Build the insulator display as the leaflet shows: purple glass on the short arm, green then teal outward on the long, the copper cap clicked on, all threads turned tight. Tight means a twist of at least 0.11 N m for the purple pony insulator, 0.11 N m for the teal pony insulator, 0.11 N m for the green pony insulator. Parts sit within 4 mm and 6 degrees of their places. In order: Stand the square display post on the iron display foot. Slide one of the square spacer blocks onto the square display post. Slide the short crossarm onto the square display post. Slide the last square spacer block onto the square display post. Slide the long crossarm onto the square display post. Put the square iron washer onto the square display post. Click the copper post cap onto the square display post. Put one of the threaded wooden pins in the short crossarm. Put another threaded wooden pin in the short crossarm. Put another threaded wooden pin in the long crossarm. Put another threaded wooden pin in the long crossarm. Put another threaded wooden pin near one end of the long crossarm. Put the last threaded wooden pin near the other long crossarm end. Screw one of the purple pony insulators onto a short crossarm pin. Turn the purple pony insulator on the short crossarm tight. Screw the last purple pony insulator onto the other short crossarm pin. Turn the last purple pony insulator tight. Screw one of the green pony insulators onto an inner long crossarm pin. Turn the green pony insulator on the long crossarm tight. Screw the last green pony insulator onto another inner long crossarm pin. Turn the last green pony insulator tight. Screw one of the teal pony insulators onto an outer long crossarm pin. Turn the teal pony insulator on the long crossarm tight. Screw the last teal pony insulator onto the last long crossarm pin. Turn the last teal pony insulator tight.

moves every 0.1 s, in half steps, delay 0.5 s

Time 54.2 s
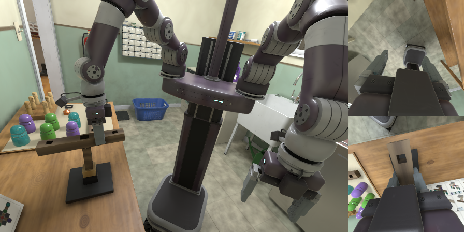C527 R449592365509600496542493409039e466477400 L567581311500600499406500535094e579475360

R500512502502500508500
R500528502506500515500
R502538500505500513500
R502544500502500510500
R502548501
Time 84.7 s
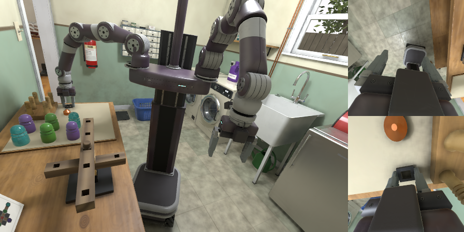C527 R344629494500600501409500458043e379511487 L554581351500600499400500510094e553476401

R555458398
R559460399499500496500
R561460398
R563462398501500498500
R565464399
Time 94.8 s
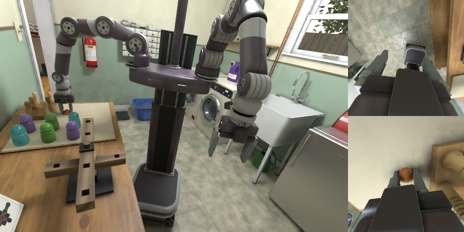C527 R353635474500600501409500458037e379512473 L554581350500600499400500510094e553476401

R531418428
R540428412498502499500
R546438402
R550444397
R555450398
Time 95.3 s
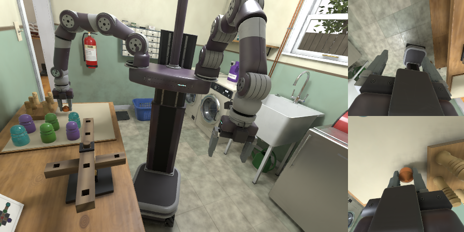C527 R355623469499600501409500458037e381500470 L554581351500600499400500510094e553476401

R559454397498502499500
R562458396
R564462395
R567464397499502496500
R569466398
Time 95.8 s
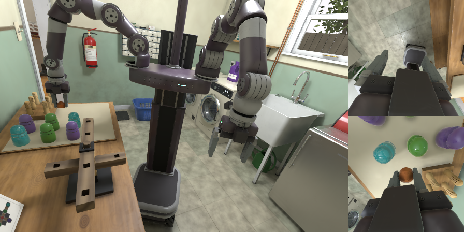C527 R369605440499600501409499459037e392484451 L554581350500600499400500510094e553476401

R572466400
R576470400
R578472402500502498500
R579472404
R583474405
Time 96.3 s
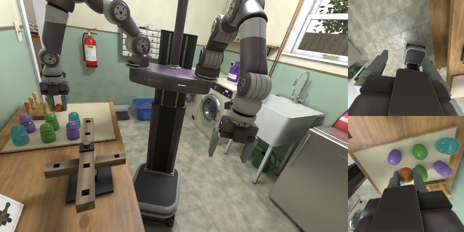C527 R386596411499600501408500461037e408475433 L554581350500600499400500510094e553476401

R584478409498502500500
R587480410
R591482411
R593484411500500498500
R591490417
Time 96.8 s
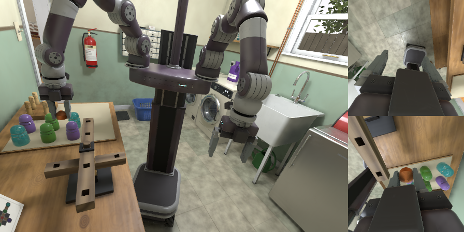C527 R408589385499600501408499462037e425473420 L554581350500600499400500510094e553476401

R588496424
R574506440498502499500
R552512460
R528508479
hold
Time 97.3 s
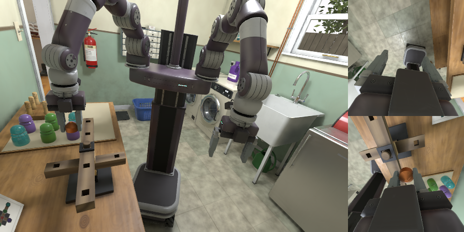C527 R432585361498600502407499463037e442477409 L555581350500600499400500510094e553476402

hold
hold
hold
hold
R498500515
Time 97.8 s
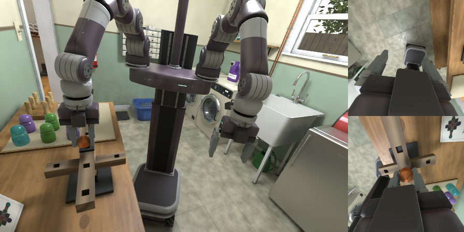C527 R442587353499600501407499463037e449483404 L555581350500600499400500510094e553476402

R495500528
R492502533
R491504531502500500500
R497508519
R500512506
R500516502
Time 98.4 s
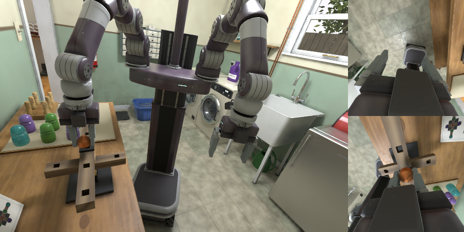C527 R441588355499600501407499463037e448481405 L555581350500600499400500510094e553476402

R500514502
R500506502
R499500502
hold
hold
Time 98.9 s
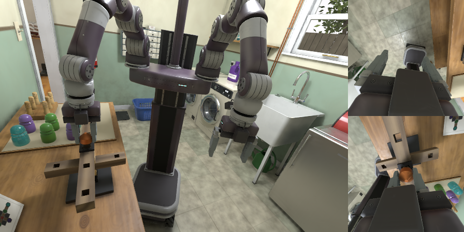C527 R440590360499600502407500463037e447482406 L555581350500600499400500510094e553476401

R500502502
R500508502
R500510502
R500508502
R500508502
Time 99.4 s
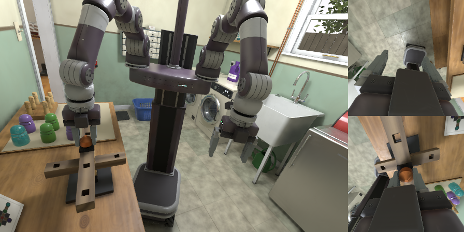C527 R440592360499600501407500463037e447482405 L555581350500600499400500510094e553476402

R501510504
R499510504
R499510502
R500510502500500500500
hold
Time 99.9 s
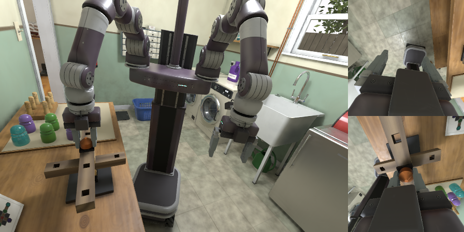C527 R440594360499600501407499463037e447484404 L555581351500600499400500510094e553476401

hold
R500504502
R500500502500500500516
R500498502
hold
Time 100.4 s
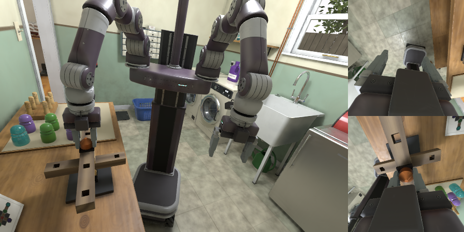C527 R440594360499600501407499463037e447484404 L555581351500600499400500510094e553476401

hold
R501492504
R499468504
R492444508
R464446536
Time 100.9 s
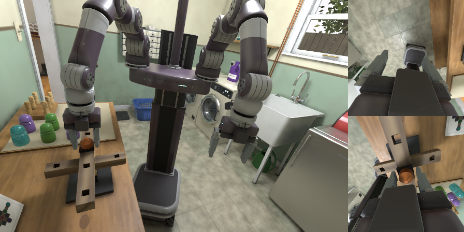C527 R440594359499600501407499463053e447484404 L555581350500600499400500510094e553476401

R432462567
R414482584502498500500
R408498587502498500500
R408508587500498500500
R411514588500498500500
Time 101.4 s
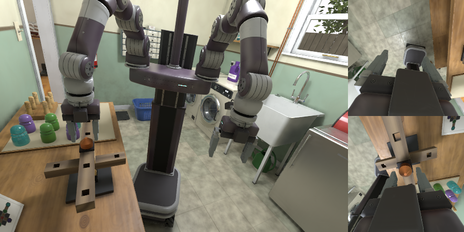C527 R437585363498600501407499463053e446476409 L555581350500600499400500510094e553476401

R411516588
R409518589500500500496
R409518589
R409520591500498502500
R411522588
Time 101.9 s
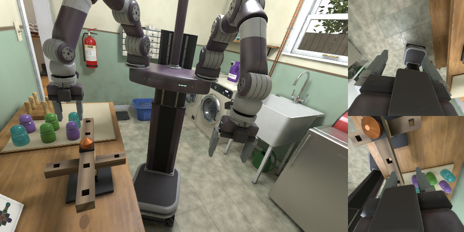C527 R410585388500600500408500462053e430469421 L554581350500600499400500510094e553476401

R411524588502498501496
R411524588
R411524588
R411524588501498504500
R411524588501498504497
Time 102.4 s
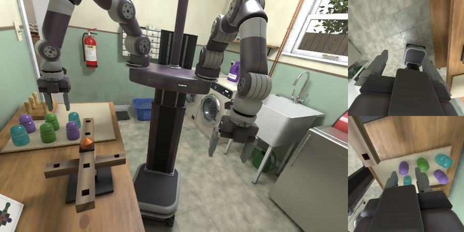C527 R387590409501600500408500461049e412472432 L554581350500600499400500510094e553476401

R413524588
R414526585
R414526585503498503500
R417526581
R434520566
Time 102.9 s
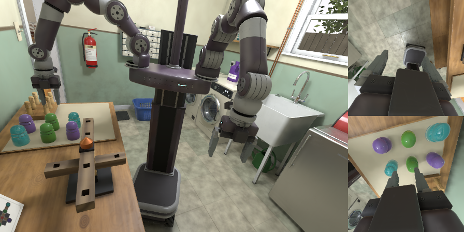C527 R360598435501600500409501459042e395480447 L554581350500600499400500510094e553476401

R453514551500500502500
R476506527
R492502510
hold
hold
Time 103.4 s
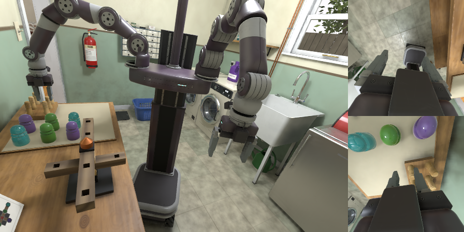C527 R339605454501600501409501458042e384493461 L554581350500600499400500510094e553476401

R499522504
R497544505
R497550505
R499544502
R502524501
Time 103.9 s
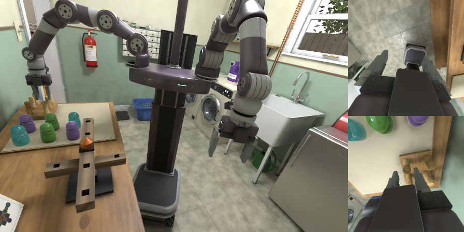C527 R336606456500600501409500458042e382496463 L554581350500600499400500510094e553476401

hold
hold
R502498501498500500500
hold
R500498502
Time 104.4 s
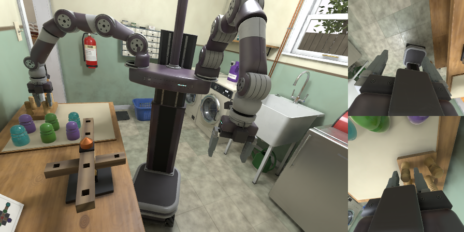C527 R335617457500600501409501458042e380506463 L554581350500600499400500510094e553476401

R500498502500500500460
R502498501500500500460
R502496501500500500476
hold
R502492501
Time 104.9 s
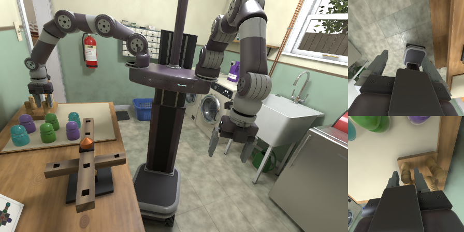C527 R336617457500600501409500458039e380506463 L554581350500600499400500510094e553476401

R502470501
R502442501
R504430501
R508426500
R525422485
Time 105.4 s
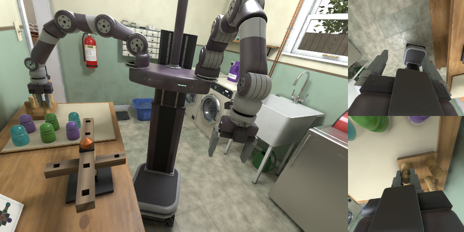C527 R336617457500600501409500458023e380506463 L554581350500600499400500510094e553476401

R549422467
R572430451
R588444441
R597456436
R599460434
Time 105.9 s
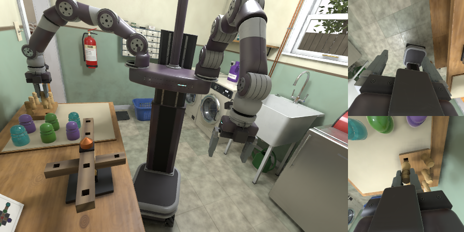C527 R339597455499600501409499458023e385490463 L554581351500600499400500510094e553476401

R598464432
R600468432
R602472431
R602474431
R601476433
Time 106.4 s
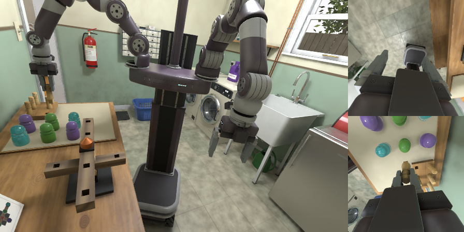C527 R363583438499600501409499458023e400470453 L554581350500600499400500510094e553476401

R602480431
R602482431
R602484431
R602488431
R604490431
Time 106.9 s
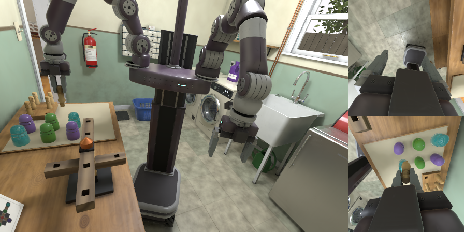C527 R391576419499600501409499458023e418460443 L554581350500600499400500510094e553476401

R604492429
R602498431
R602504431
R600508432
R600516432
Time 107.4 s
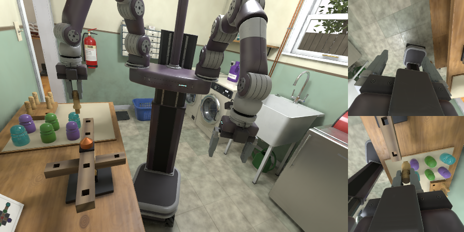C527 R419573399498600501409499458023e435457434 L554581350500600499400500510094e553476401

R599526434
R590542438
R578556448
R551562466
R525556483
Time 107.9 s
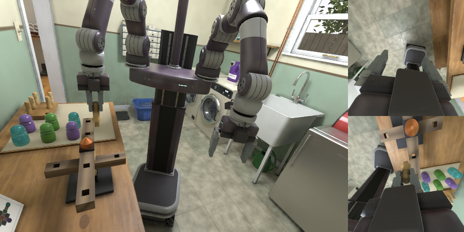C527 R446575380499600501409499458023e450461423 L555581350500600499400500510094e553476401

R509534496
R502510501
hold
hold
R500508502
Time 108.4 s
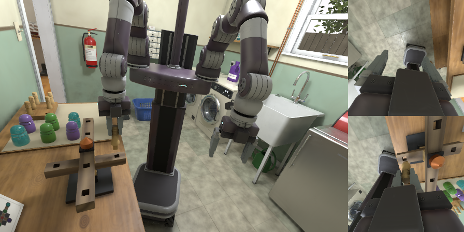C527 R461590370499600501409500458023e459475411 L555581350500600499400500510094e553476402

R502518501
R502522501
R501520504
hold
R500502502
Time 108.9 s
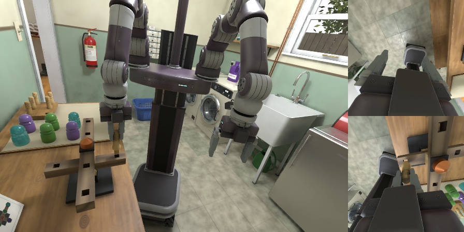C527 R461592370500600500409500458023e460477410 L555581350500600499400500510094e553476401

hold
hold
R499512502
R499524502
R500524502e499516482 Le500504498
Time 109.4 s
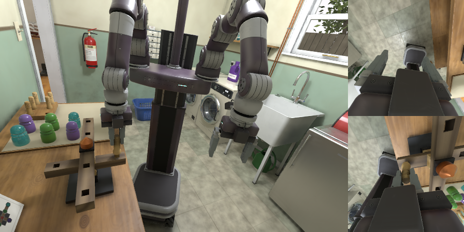C527 R462596370499600500409500458023e460480408 L555581350500600499400500510094e553476402

R500516502
R499506502
hold
hold
hold
R499500502500500500517
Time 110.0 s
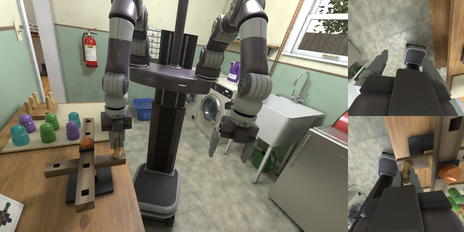C527 R462601370500600500409500458023e460483405 L555581350500600499400500510094e553476402

hold
hold
hold
R500494502
R500466502
